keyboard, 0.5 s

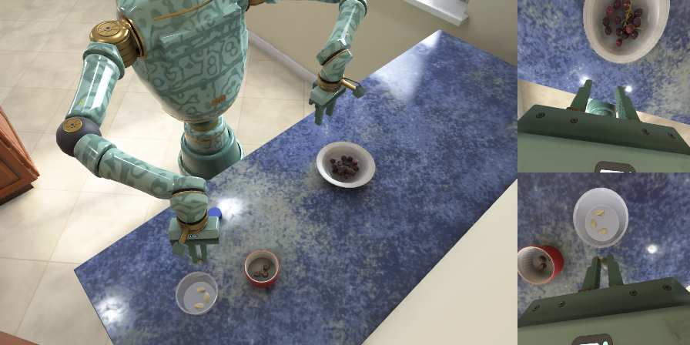R -164 827 339, -1 96 -27, -100 -2 -4, 14. L 181 767 758, 0 100 -1, -70 0 -71, 42. Camera 1821, -2 81 58, 100 2 0

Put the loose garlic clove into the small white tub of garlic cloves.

R> a13 f1 s59 k2 e9 l1 x3
